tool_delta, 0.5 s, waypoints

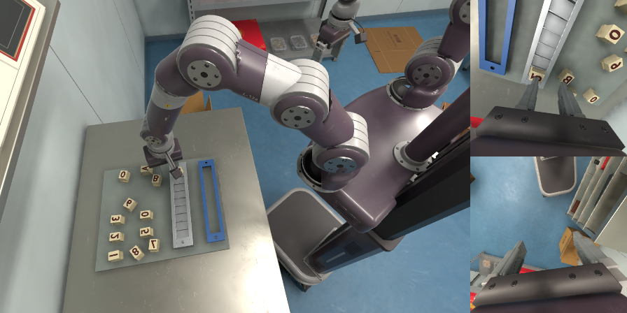R 302 577 708, 0 100 0, -76 0 -64, 94. L -200 727 385, -10 99 6, -93 -7 -37, 40. Base. Camera 806, 1 86 51, 100 -1 0

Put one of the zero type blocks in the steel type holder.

R500501500 L468590514497504414500
